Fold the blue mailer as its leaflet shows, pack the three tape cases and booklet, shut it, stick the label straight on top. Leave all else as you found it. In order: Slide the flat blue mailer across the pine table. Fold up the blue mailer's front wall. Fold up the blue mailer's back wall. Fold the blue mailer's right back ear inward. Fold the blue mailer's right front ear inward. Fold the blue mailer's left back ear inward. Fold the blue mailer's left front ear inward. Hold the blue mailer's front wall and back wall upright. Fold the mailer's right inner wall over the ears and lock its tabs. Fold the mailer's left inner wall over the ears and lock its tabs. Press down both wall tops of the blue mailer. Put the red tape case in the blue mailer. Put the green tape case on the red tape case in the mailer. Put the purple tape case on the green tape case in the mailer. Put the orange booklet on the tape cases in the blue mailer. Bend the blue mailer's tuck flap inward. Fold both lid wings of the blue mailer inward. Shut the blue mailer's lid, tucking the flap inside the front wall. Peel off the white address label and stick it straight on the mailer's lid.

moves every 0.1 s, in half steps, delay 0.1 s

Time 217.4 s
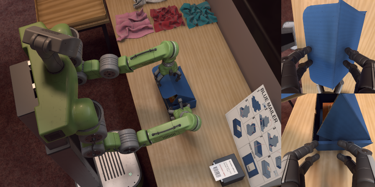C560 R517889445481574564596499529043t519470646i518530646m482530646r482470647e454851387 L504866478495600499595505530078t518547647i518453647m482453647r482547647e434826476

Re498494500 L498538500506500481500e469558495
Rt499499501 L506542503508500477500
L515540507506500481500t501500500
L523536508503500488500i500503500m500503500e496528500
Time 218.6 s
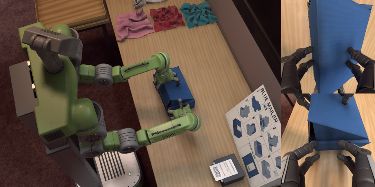C560 R517889445481574564596500529044t518468647i518529647m482530646r482470647e454849388 L504880478511599503595489530081t519554646i518457646m482457647r482555645e424842475

L479550494t499487501i500499500m500499500r500486501
Rt500501500 L482552496t499487501i500496500m500496500r500486502
R498500502i500503501 Lt499488501i500496500m500495500r500487502
R502482496t500501501 L484530499i500496500
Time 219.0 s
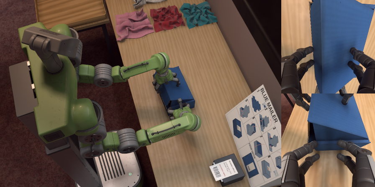C560 R516889445481574564596500529044t518469646i518530647m482530646r482470647e454849388 L503881477511599504595489530087t519558645i518456647m482456647r482559644e424842475

R503462490498500498500t500501501 L484506505494502519500t500484502i500502500m500501500r500482502
R500454482495504488500t500501500i500499500 L489490529491500511500t500482502i500505500m500505500r500479502
R494458476490508475500 L493480559488500501500
R487466471484512461500 L496476589487500489500i500508500m500506500r500490501
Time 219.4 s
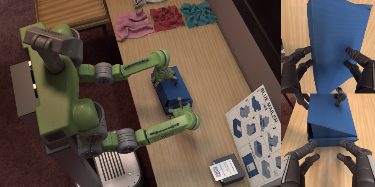C560 R517883442487577562596494527045t518470647i518531647m482530646r482470647e452848387 L502879481508600500595492530077t518547646i518454647m482454647r482546646e424840476

R483474469478514454500 L498478611486498481500t500494500i500508500m500506500r500495500
R485478469476514452500 L499480621484498479500t500495500m500507500r500495500
R487482469474514452500 L502484612486498479500t500493500i500507500m500507500r500495500
R487484469472516452500 L502492570493498485500i500505500m500505500
